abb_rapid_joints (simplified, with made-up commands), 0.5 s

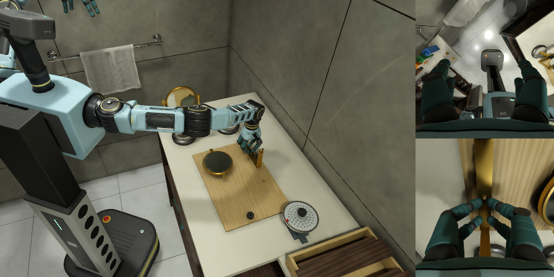R joints 95 81 -120 60 -76 69 27, 388 -648 35, 0 0 -100, -63 78 0, 7, tips 19 -12 129, 19 11 130, -19 12 130, -19 -11 130. L joints 145 7 -131 40 -34 115 -65, 492 147 514, 0 0 -100, 0 -100 0, 112, tips 19 66 131, 19 -66 131, -19 -66 131, -19 66 131. Torso joints 731. Base. Camera -524 -781 986, 67 24 -70, 33 -94 -1
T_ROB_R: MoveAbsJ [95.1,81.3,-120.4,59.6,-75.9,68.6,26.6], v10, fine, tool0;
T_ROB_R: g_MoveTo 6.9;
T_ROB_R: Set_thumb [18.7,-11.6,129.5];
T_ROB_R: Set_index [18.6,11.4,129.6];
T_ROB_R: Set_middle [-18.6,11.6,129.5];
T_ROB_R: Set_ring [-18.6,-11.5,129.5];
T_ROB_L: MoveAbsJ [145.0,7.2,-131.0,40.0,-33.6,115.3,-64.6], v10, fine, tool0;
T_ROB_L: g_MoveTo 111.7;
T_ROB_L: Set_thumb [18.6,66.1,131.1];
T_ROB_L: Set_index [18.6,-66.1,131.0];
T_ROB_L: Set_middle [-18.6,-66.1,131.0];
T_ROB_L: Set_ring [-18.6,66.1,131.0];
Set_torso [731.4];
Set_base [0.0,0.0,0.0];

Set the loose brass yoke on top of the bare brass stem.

T_ROB_R: MoveAbsJ [100.4,83.3,-117.3,63.6,-81.2,75.4,26.0], v50, fine, tool0;
T_ROB_R: g_MoveTo 0.0;
T_ROB_R: Set_thumb [18.7,-1.1,125.0];
T_ROB_R: Set_index [18.6,-6.0,121.0];
T_ROB_R: Set_middle [-18.6,-5.8,120.9];
T_ROB_R: Set_ring [-18.6,6.1,121.0];
T_ROB_L: MoveAbsJ [145.1,7.3,-131.0,40.2,-33.6,115.3,-64.6], v10, fine, tool0;
Set_base [0.1,-0.1,0.0];
